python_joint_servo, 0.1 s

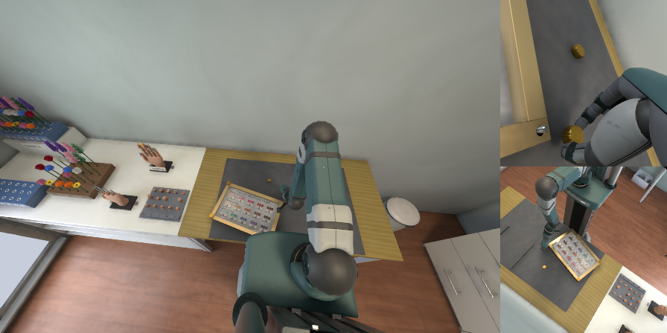R joints -2 68 128 -56 -25, 447 13 44, 10 -25 -96, 93 37 0, 10, tips 15 29 125, 15 63 126, 6 43 70. Torso joints 807. Base. Camera 11 180 967, 56 6 -83, 11 -99 0
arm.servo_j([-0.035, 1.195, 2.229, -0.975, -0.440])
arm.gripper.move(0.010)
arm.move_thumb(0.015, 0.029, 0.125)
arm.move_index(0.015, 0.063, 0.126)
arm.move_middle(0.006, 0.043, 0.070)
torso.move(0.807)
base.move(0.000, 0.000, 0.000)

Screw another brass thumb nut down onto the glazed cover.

arm.servo_j([-0.092, 1.113, 2.366, -1.029, -0.443])
arm.gripper.move(0.000)
arm.move_thumb(0.015, 0.034, 0.123)
arm.move_index(0.016, 0.059, 0.125)
arm.move_middle(0.006, 0.043, 0.068)
